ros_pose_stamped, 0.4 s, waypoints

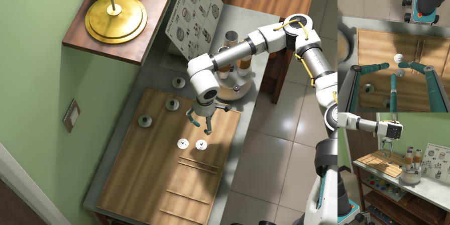R 448 -293 139, 0 0 -100, 44 90 0, 28, tips 0 -20 199, 18 10 199, -17 10 199. Base. Camera 277 490 1747, 17 -44 -88, -96 -29 -4
pose: {position: {x: 0.4484, y: -0.2928, z: 0.1387}, orientation: {x: -0.227, y: -0.974, z: 0.001, w: 0.001}}
gripper: {position: 0.0278}
thumb: {thumb_x: 0.0000, thumb_y: -0.0202, thumb_z: 0.1993}
index: {index_x: 0.0180, index_y: 0.0099, index_z: 0.1992}
middle: {middle_x: -0.0175, middle_y: 0.0101, middle_z: 0.1993}
base: {forward: 0.0000, left: 0.0000, turn_left: 0.000}

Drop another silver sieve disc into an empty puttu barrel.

pose: {position: {x: 0.4504, y: -0.2681, z: 0.0641}, orientation: {x: -0.188, y: -0.982, z: -0.003, w: 0.000}}
gripper: {position: 0.0274}
index: {index_x: 0.0181, index_y: 0.0099, index_z: 0.1991}
middle: {middle_x: -0.0176, middle_y: 0.0101, middle_z: 0.1993}
base: {forward: 0.0001, left: -0.0002, turn_left: 0.000}
